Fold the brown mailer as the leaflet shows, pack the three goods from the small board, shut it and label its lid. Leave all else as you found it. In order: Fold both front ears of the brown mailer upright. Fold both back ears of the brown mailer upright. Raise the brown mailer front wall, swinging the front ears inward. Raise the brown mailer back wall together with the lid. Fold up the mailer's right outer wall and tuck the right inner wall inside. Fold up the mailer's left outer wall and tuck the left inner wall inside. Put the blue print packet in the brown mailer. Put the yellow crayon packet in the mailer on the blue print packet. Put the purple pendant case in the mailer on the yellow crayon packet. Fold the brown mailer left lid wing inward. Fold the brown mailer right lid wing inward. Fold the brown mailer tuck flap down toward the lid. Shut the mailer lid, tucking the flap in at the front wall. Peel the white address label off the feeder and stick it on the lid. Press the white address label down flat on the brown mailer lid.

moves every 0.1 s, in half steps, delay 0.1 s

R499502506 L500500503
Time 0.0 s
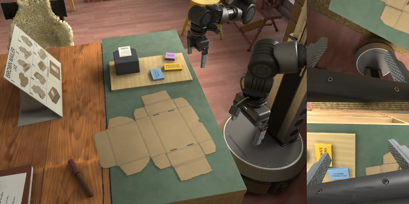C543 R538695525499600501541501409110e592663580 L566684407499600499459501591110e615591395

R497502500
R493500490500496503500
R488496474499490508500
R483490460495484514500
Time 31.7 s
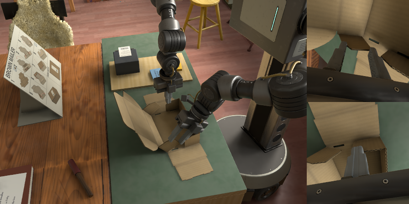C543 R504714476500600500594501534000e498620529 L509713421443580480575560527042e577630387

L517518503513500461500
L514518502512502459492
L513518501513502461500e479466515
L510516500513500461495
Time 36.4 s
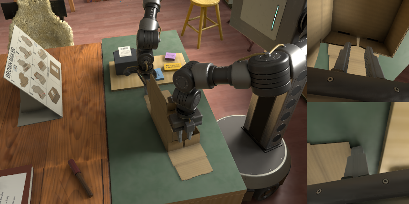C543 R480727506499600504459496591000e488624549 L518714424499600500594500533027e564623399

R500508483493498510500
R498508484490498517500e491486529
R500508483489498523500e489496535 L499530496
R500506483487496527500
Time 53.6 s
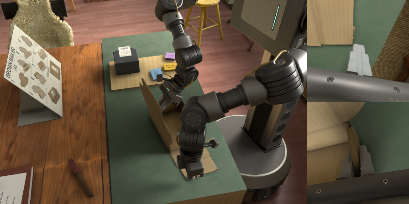C543 R492722470444579477463501593010e501633525 L520721385500600496522496402000e569625394

hold
hold
hold
L508494504501478502530
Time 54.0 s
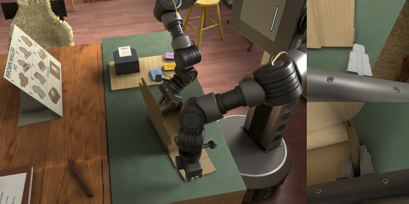C543 R491722469443579477464500593009e501633526 L520721385501600497522497402000e569625394

L521484512503452500540
L532470524504434502540
R496508498498500504500 L532466534504424502540
L525468544503420500540
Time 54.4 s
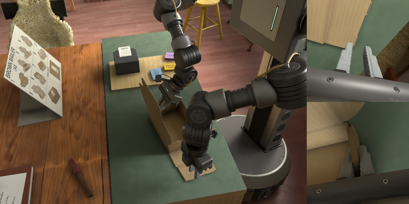C543 R491722469443579477463500593009e501633526 L525716389500600498555499417029e575623388

L515476554503420500540e540472473
L506480562504420499529e523466488
L498482568506418498500e512472493
L490486572512420496500e506478498
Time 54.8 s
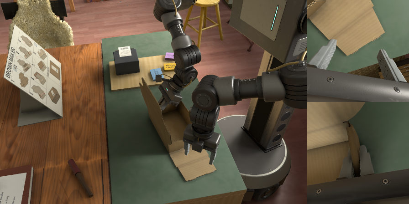C543 R491722469444579477463500593009e501633526 L529710401499600500593501462080e580619385

L477488574520422500500e509478496
L469496580530424500500
L457498584537430503500
L448508598548450507500
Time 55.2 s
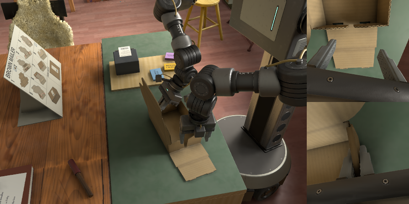C543 R491722469443579477463501593009e501633526 L525706418495599515598502518080e578619386

L443514609557468513500
L453516591551486515500
L464514566538496514500
L477510537522500509500
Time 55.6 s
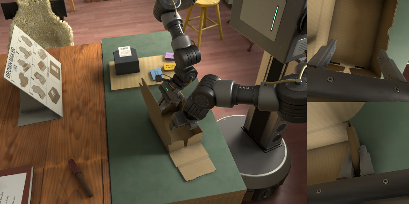C543 R491722469444579477463501593009e501633526 L515708439481587546592499538080e580631385

L488508511508500504500
hold
hold
hold
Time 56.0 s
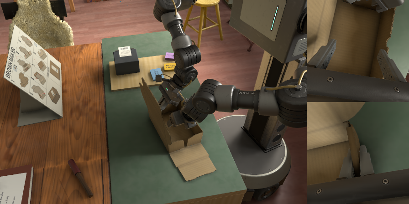C543 R491722469443579477463501593009e501633526 L514708442479583552592500538080e581636385

hold
L497504500
L498502501
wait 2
R493508498501500504490
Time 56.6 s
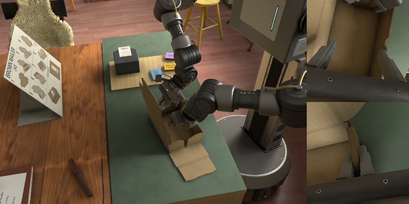C543 R491722469443579477463501593009e501633526 L514708442479583552592500538080e582636384

R493504498503498508500
R493498498504498512500
R493498498508498511500
R493502500510498507500
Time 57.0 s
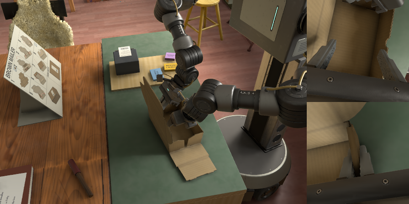C543 R491721469441577477462499593009e501633525 L514708442479583552592500538080e582636384

R493510500509500506500
R493516500
R494522502
R496526501
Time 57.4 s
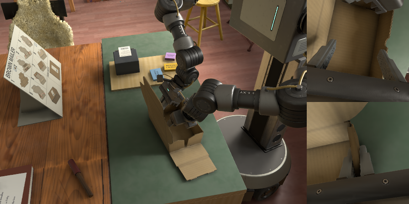C543 R491721469441577478461497592009e502633524 L514708442479583551592500538080e582636384

R496530501
R496534501
hold
hold
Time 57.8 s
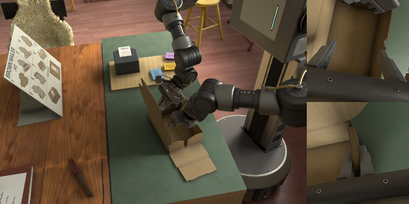C543 R490722469443580479461497592009e502633525 L514708442478583551592500538080e582636384

hold
R496530501498502511505
R496532501493502510510
R496530501493502510509
R496528501494502509500
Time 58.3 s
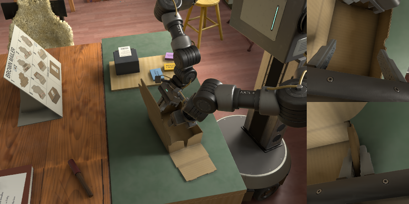C543 R491722469444580477461499592016e501633526 L514708442478583551592500538080e582636384

R494526502
R494524502
hold
hold
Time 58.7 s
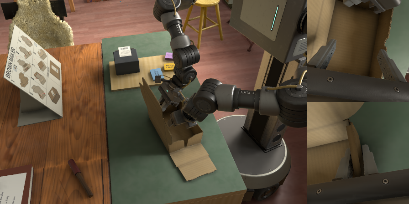C543 R491723468445580476461501592018e500633527 L514708442478583551592500538080e582636384

hold
hold
R493532500
R493540500
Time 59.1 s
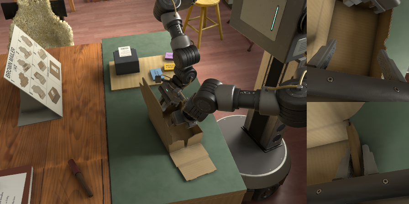C543 R491722468444580476461501592018e500633526 L514708442478583551592500538080e582636384

R494546502
R495548504
hold
R492540503
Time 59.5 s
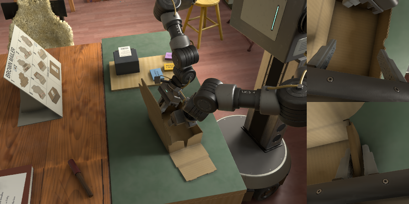C543 R491723468446581476461501592018e500634527 L515708443478583551592500538080e582636384

R491530502
R490522503
R490514503
R491510502
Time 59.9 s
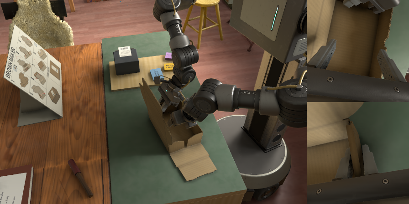C543 R491723468447581476461501592018e500634527 L514708442479583551592500538080e582636384

hold
R494514502
hold
hold
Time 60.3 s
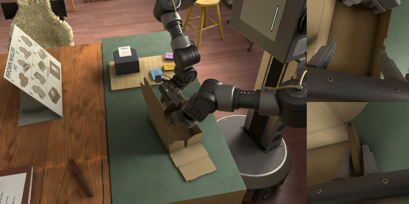C543 R491722468444579476462501592018e500634526 L514708442479583552592500538080e582636384

R493500498 L508502470485500493460
R492488496e508474484 L521498437471500487460
R492486496 L533494409457508485460
L542496395450520482460
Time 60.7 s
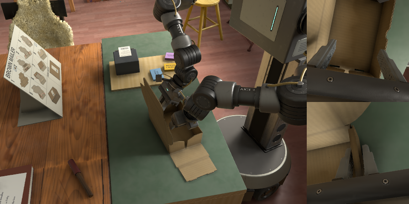C543 R490721468442578476462500592018e501632526 L517707436482589543592500538077e581631384

L542500398451538487460
L534508411460554492460
L526516421469564495465
L522518425475568496500
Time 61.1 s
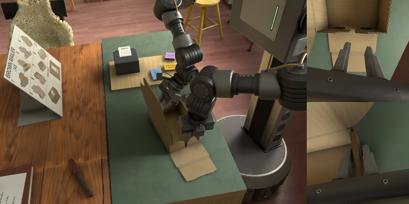C543 R490719468441577476462500592018e501631525 L526706416496599514599502513020e579621386

L511520430482570499500
L502524434488572501500
L495528436494572499500e522482486
L491528437499572498500e517482490
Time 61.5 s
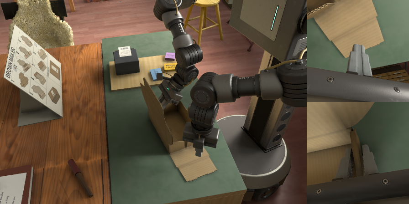C543 R490719468440577476462500592018e501631525 L529710401500600501593501462000e579619386

L487528445499568498500
L484530455497564500500
L483532463497560500500
L481534467496556498500
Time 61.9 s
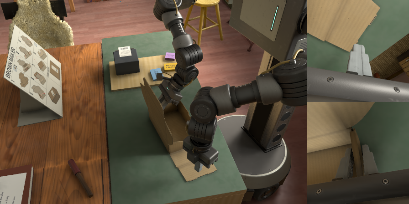C543 R490719468440577476462500592018e501631525 L527715390501600499563499422000e577619387

L483530473496548498500e508506494
L486526481498538497500
L489516488499522498500
hold
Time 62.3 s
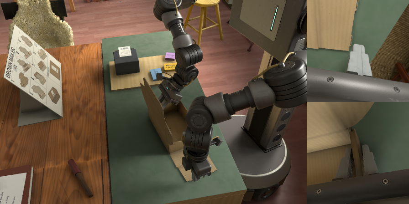C543 R490719468440577476462500592018e501631525 L524720384501600497531497405000e573623390

hold
hold
hold
hold
hold
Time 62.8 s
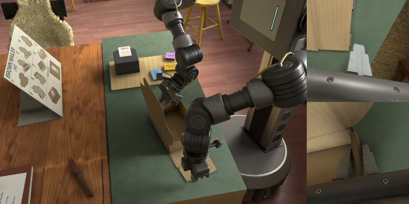C543 R490719468440577476462500592018e501631525 L524721384501600496528496404000e573623390

R497506500
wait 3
R498520494 L498524497
R498534491500498500500 L498542497500498500500
R500528493 L496544498
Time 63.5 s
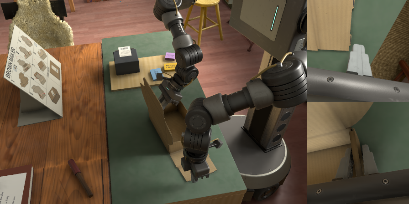C543 R490720468440577476462500592018e501632525 L524722384501600496528496404000e573624390

R496520495 L492532499
L491520502
L492510506
L490510510
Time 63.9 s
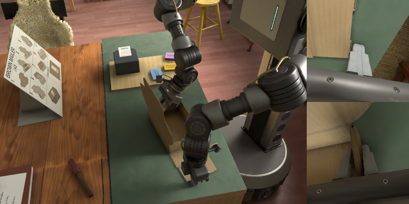C543 R491722468443578475461500592018e501633525 L524727385501600496529496404000e572628391

L488510514
L488510511501500504500
L488508511498502511500
L490508510496502518500
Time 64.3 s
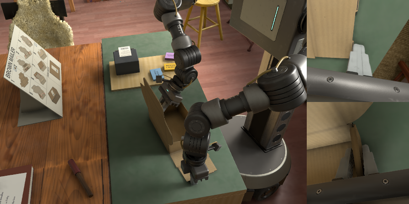C543 R491722468443578475460500592018e501633526 L524727386500600495530495405000e572628391

R493516498 L488508511493504525500
L488506511493504528500
L489506513494504529500
L489506513494504529500
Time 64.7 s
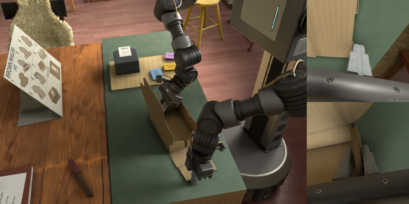C543 R491722468443578475460500592018e501633526 L524727386484598487530493405000e581627384

L489504513495502526500
L491502514499490518500
L491496514506480508500
L492486516515484504500
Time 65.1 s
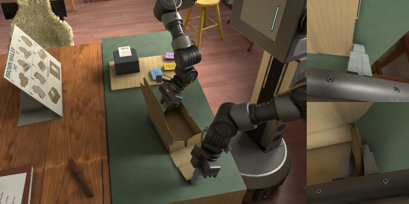C543 R491722468443578475460500592018e500633526 L524726386467592480534492406000e589628379

L490478517522494503500
L492474516532500506500
L491472514537502510500e566476469
L489472515538502512500
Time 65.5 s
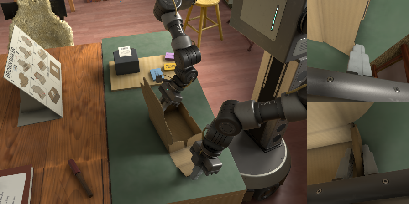C543 R491722468443578475460500592018e501633526 L523721388465593490541506409000e594627377

L487472517538502514500
L487476519536502516500
L487476519536502516510
L485480521536502516508
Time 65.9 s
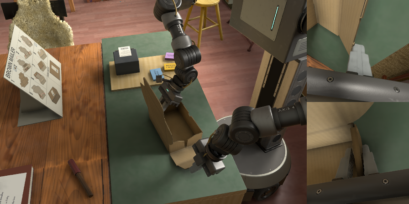C543 R491722468443578475460500592018e501633526 L522715391456589515538533414000e603627373

L485482523538502514522
L483488525536502516500
L483498525532500516537
L483514527515494517500
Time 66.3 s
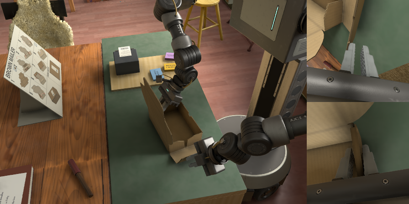C543 R491722468443578475460500592018e501633526 L520710396447576537532558425020e610631371

L481522531497490512526
L481518531484488509500
L483506527480488507512
L485498526482490506500
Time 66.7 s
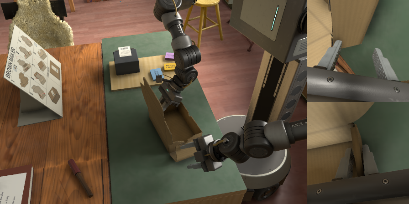C543 R491722468443578475460500592018e501633526 L517712403438570535530562428060e612636371

L485494526485494503500
L483496527488496501500e505482496
L482498530491496502500e499484498
L482500533492498503500e496490501
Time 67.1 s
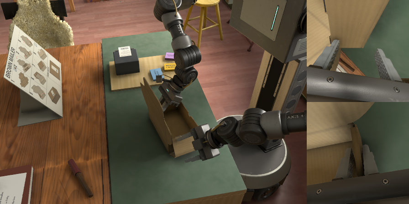C543 R491722468443578475460500592018e501633526 L515710409433571522533555423068e610635372

L480504534491498502495
L479508535491498502500
L478510538490498500489
L478512538492498499500
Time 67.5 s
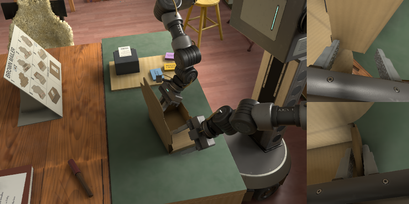C543 R491722468443578475460500592018e501633526 L511709417431571516533550420063e604635373

L479512535492498499500
L485510521
hold
hold
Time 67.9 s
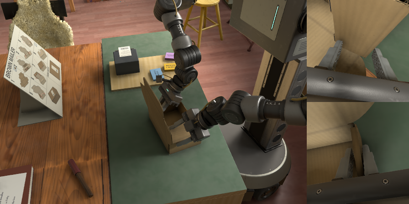C543 R491722468443578475460500592018e501633526 L508710424431572511535546418058e597636376

hold
L492512503485500493503
L490516507469500488505
L490518507463500487500e434462531
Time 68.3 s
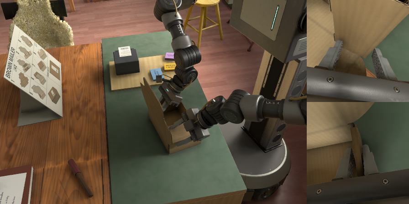C543 R491722468443578475460500592018e501633526 L508710424432573508536542417058e594636377

L492522506463500487500
L494528499463500487500
L495534496463500487490
L497536490467500489500
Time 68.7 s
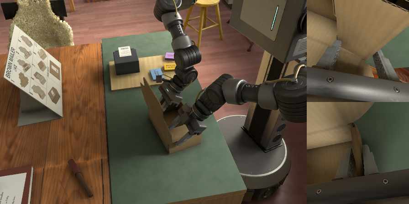C543 R491722468443578475460500592018e501633526 L508713426439578487538515409062e579631386

L498534484468500491479
L502532476470500490500
L503528478475500489481
L501528482484500492500
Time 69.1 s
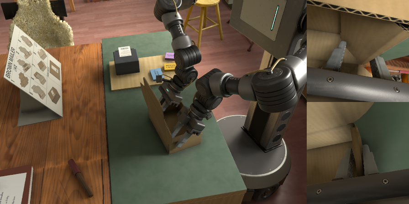C543 R491722468443578475461500592018e501633526 L508717423443576469538490408043e568632395

L499524488495500496490
L499522486500498497490
L501520487503498498490
L501522487510498500490
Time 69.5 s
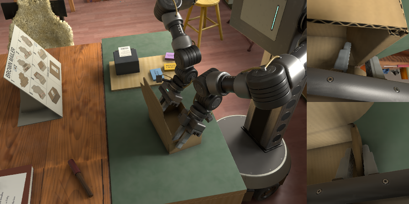C543 R491722468443578475461500592018e501633526 L509718421445575463537483409027e566632397

L500524490517498503490
L498526494519498506490
L496528495519498506490e538502467
L498534497511498502492
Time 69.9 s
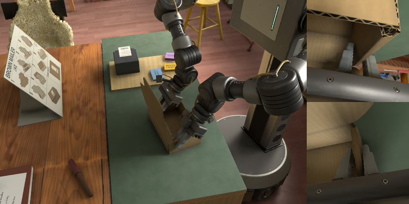C543 R491722468443578475461500592018e501633526 L510718420441576471538494408017e573633391

L498540497500498497500
L496544495495500494500
L498546494493500490493
L498550494493498490500
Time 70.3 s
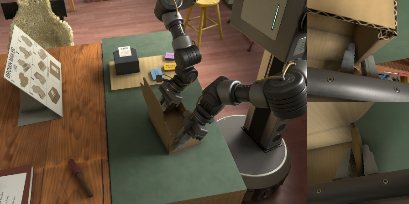C543 R491722468442578475461500592018e501633525 L510718420439575474538498408013e575633389

L498554494493498490500
L498558494
R491510494502500499500 L491510494502500499500
hold
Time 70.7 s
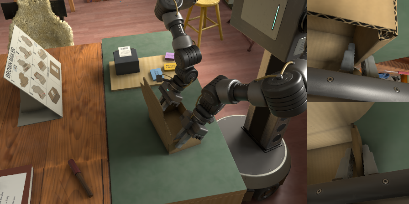C543 R491721468442577475461500592018e501633525 L510718420440575472538496408014e574633390

L491512494499500498494
L497512500498500497495
L497512500498498497495
hold
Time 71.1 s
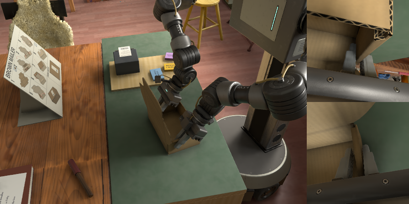C543 R490722468443579476461500592019e501633526 L509718420439575474538498407009e575633389

L498514501500498497500
L502522503504498495500
L504528505505498494510
L504532505504498495505
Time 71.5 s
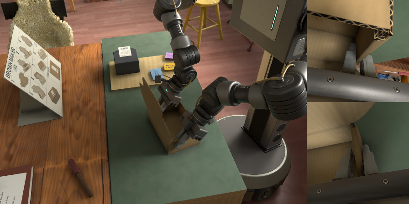C543 R490722468443579476461500592019e501633526 L509718420439575474538498408009e575633389

L502534503504498495496
L496520495500498497490
L496522498
R496510495498500501500 L494526499500500500497
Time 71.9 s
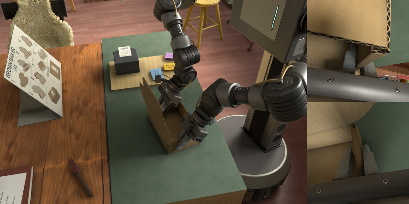C543 R490722468443578476461500592019e501633526 L510721420441577474539499408010e575635389

L494530499
L494536499
L496538498
hold
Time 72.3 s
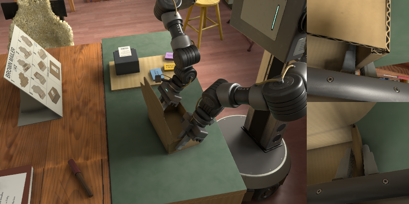C543 R490722468443578475461500592019e501633526 L510721420441577475539499408009e575635389

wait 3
L496536498500500500509
L496534498
hold
L496534498
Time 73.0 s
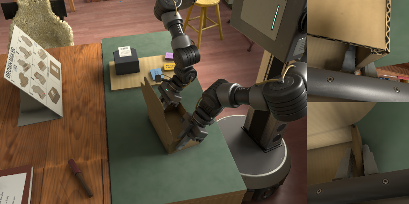C543 R490722468443578475461500592018e501633526 L510722420442577475538499408017e575635389

L493540498
L493548498
hold
L492538496
